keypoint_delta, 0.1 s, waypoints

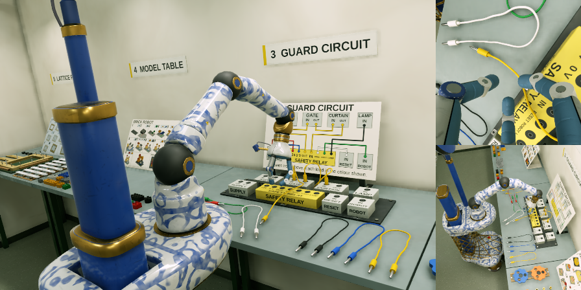R 161 475 1278, -27 91 -31, 60 41 69, 30, tips 0 -23 147, 20 12 147, -20 12 147. Base. Camera 1322, -3 24 97, 99 12 0

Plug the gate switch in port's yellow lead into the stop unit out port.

R496525496486472468482491472t500500500i500500500m499500500 B500500500
